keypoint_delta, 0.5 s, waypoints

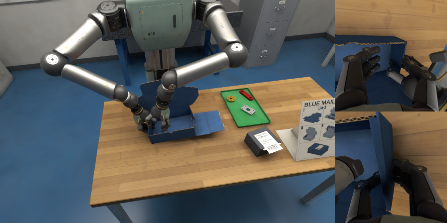R -136 835 673, 31 95 2, -95 31 -9, 6, tips 0 -15 143, 23 10 145, 0 9 145, -23 9 145. L -92 761 623, -25 97 -3, -96 -26 -9, 50, tips 0 34 145, 23 -33 146, 0 -33 147, -23 -33 147. Base. Camera 869, -3 72 69, 100 4 0

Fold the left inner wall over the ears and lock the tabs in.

R500502500505498501496501500t500499500i500501500m500501500r500501500 L500526501495500500504502501t500500500i500499500m500500499r500499499 B500500500
